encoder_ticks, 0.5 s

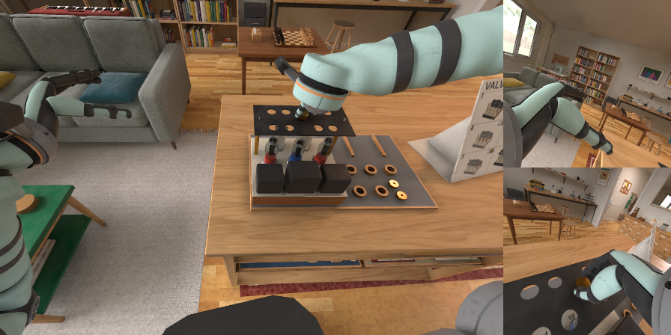R joints 123 70 -108 123 -146 100 -56, 534 -231 216, 42 18 -89, 41 -91 2, 18, tips 13 23 104, 18 53 105, 4 55 105. L joints 38 32 -1 144 50 -96 123, 491 150 325, 59 -75 -30, -81 -53 -25, 81, tips 13 10 103, 18 -89 104, 3 -89 105. Torso joints 215. Base. Camera 157 -17 511, 61 -14 -78, -19 -98 3
3445,2847,814,3443,384,3182,1408,18,13,23,104,18,53,105,4,55,105,2485,2408,2036,3683,2613,957,3447,81,13,10,103,18,-89,104,3,-89,105,215,0,0,2048

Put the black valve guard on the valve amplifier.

3439,2845,813,3445,378,3180,1416,3,15,41,98,17,42,101,3,48,103,2484,2408,2036,3683,2613,957,3447,81,13,10,103,18,-89,104,3,-89,105,215,0,0,2048
